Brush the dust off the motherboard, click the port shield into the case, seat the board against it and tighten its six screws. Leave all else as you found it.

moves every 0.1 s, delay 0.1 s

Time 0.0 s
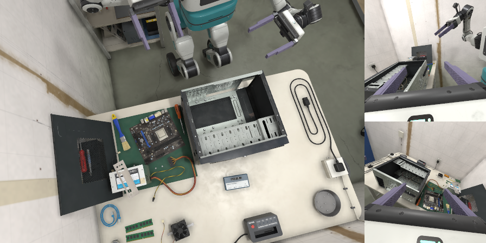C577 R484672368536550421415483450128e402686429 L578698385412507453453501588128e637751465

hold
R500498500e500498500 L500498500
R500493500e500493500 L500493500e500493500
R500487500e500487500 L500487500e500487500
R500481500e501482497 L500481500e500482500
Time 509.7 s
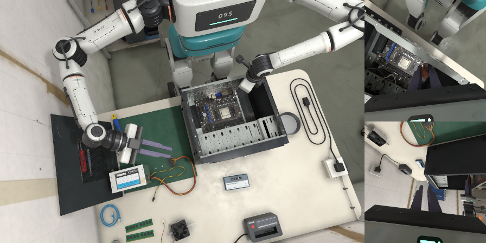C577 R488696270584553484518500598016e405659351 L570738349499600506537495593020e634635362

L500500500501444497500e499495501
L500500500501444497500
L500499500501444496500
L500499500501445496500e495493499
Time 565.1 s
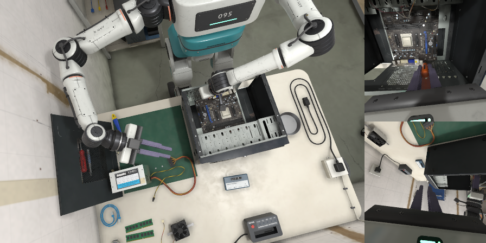C577 R488696270584553484518500598016e405660351 L532740342495598517405500469020e597633347

L498500499500509500500
L504501497500509502500
L504501498500509503500
L501500500499508501500
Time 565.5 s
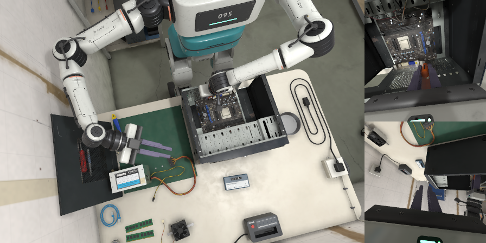C577 R488696270584553484518500598016e405660351 L532740342495598518402498483020e598635347

L499500501498505499500
hold
hold
hold
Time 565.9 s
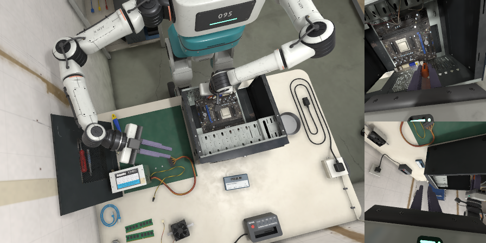C577 R488696270584553484518500598016e405660351 L532740342495598517401497489020e597635347

L500501500499523504500
L500501500498547507500
L500502501497555509500
L500502500497555509500
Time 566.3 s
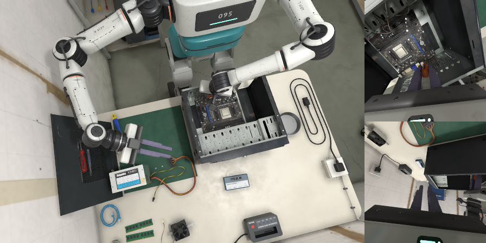C577 R488696270584553484518500598016e405660351 L531740342496599517406491533020e600640346

L500502500498555509500
L500502500498556509500
L501502500497556510500e505511499
L501502500497555510500
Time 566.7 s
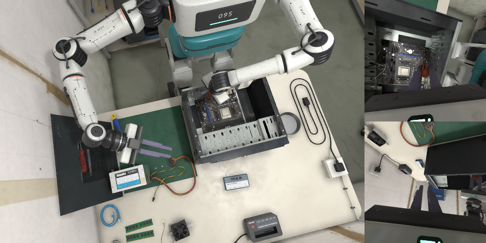C577 R488696270584553484518500598016e405659351 L531740342496599517464483592020e603645345

L500502500497555509500
L500502500497555509500
L500502500497555509500
L500502500497556509500
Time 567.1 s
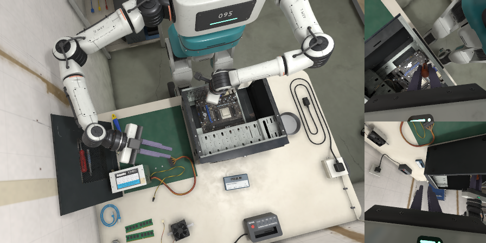C577 R488696270584553484518500598016e405659351 L531740342496599516556489582020e605650345

L500502500498556509500
L500502499498555509500e501507500
L500502500497555510500
L500502500497556510500
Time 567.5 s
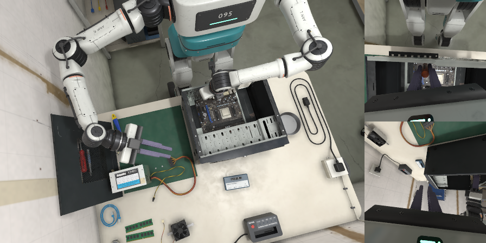C577 R488696270584553485518500598016e405660351 L532740342495598517599502513020e606654345

L500502500497556510500
L500502500497555509500
L500502500497555509500
L500502500498551509500e500503500
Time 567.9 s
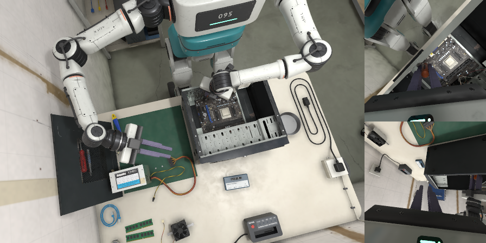C577 R488696270584553484518500598016e405660351 L532740342496598517581513442020e607657345

L500502500499532506500
L499501501499511502500
hold
L500502500500500500500
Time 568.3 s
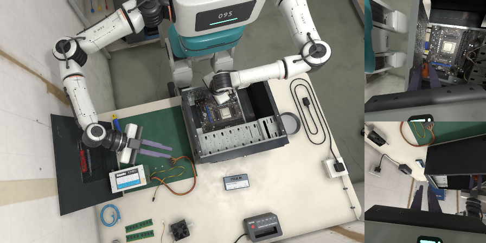C577 R488696270584553484518500598016e405660351 L532740342496598517552517416020e606657345

L500502500
hold
L500501500500498500500
L500499500500489498500
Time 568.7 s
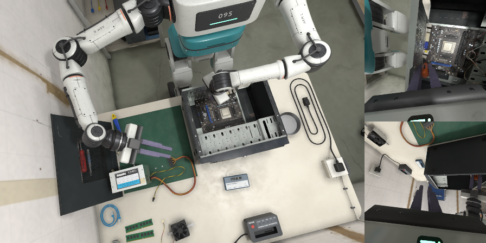C577 R488696270584553484518500598016e405660351 L532740342495598517551517416020e607657345

L499497501500481497500
L499496501500485497500
L500497500501489498500
L500499499502475496500
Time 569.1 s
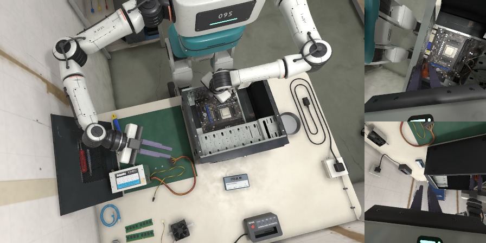C577 R488696270584553484518500598016e405660351 L531739342496599517570515430020e606656345

L500499499502456493500
L500500500502447491500
L500500501502445491500
L500500500503444491500e498490500
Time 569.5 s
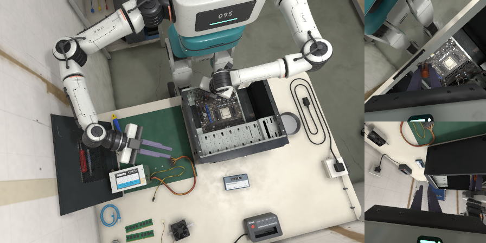C577 R488696270584553484518500598016e405660351 L532739342496599516599507486020e606654345

L500500500503444491500
L500500500502445491500
L499499500502445491500
L500499500503444491500
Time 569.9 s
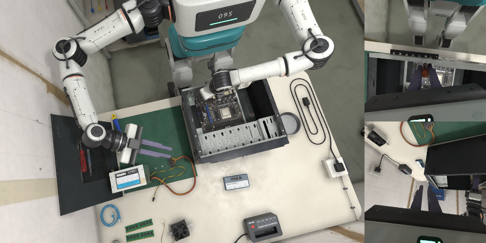C577 R488696270584553485518500598016e405660351 L532739342496599516576493565020e605649345

L500500500503444491500
L500500500502445490500e494488500
L500500500502445490500
L500500500502445491500
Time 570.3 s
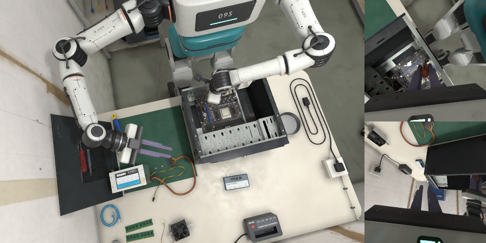C577 R488695270584553484518500598016e405659351 L531738342496599516500484599020e603645345

L500500500503445491500e496486502
L500499500502444491500
L500499500502444491500
L500500500502445491500
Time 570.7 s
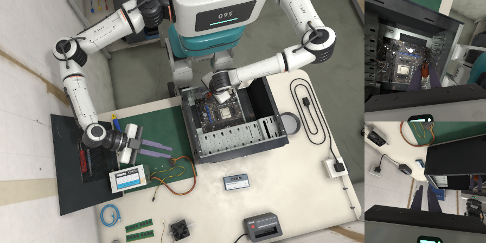C577 R488696270584553485518500598016e405660351 L532738342496599516418487556020e600639346

L500500500503445490500
L500500500503445490500
L500500500502445491500e489483504
L500500500502445491500
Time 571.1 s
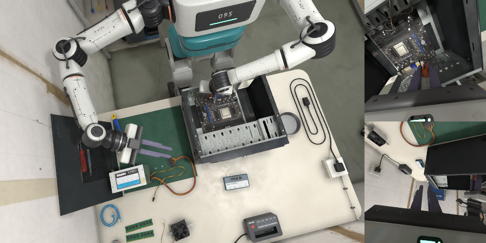C577 R488696270584553485518500598016e405660351 L531739342496598517401498486020e596633347

L501501500502448491500
L501501500502468494500
L500500500501489498500
hold
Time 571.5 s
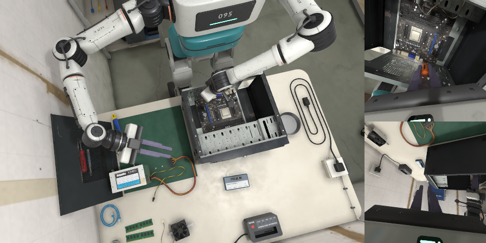C577 R488696270584553484518500598016e405660351 L532739342496598517427509432020e593629349

hold
L500502500
L500503500
L497502500
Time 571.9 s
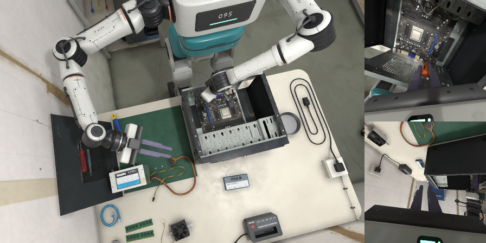C577 R488696270584553484518500598016e405660351 L532739342496598517427509432020e593629348

L496502501
L501502499
L506502498500501501500
L503502501
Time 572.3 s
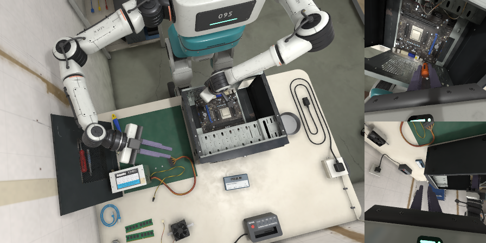C577 R488696270584553484518500598016e405660351 L531739342496598517427509432020e593630348

L498502504
L498501500
L501500495
L502500496
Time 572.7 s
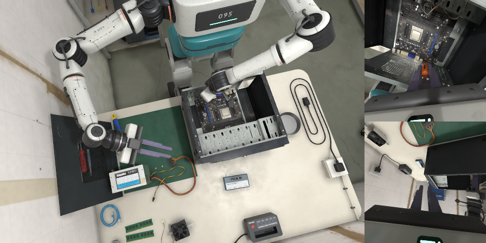C577 R488696270584553484518500598016e405660351 L531740342496598517426509433020e593630348

L501500500499501500500
L500500502
hold
hold
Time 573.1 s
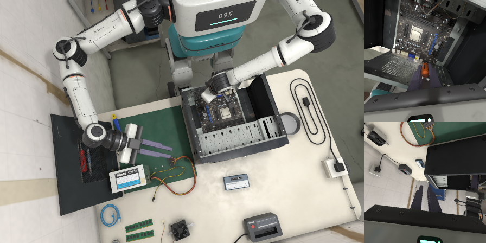C577 R488696270584553484518500598016e405660351 L532740342496598517426508433020e593629348

L500500500500500500500
L500500500500504501500
L500501500499524504500
L500502501498545507500
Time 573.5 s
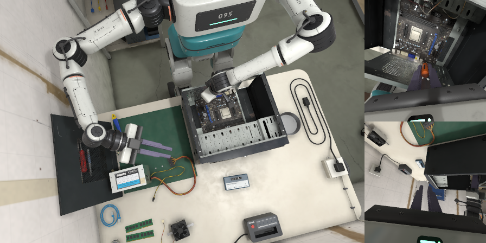C577 R488696270584553484518500598016e405660351 L532740342495598517421507439020e594631348

L500502501497554509500
L500502501498557510500
L500502500498557510500
L500502500498557510500
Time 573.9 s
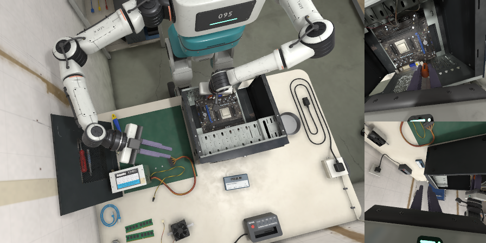C577 R488696270584553484518500598016e405660351 L531740342496599517402493516020e599638346

L501502500498557510500e508513498
L501502500498557510500
L500502501498557510500
L500502501497557510500
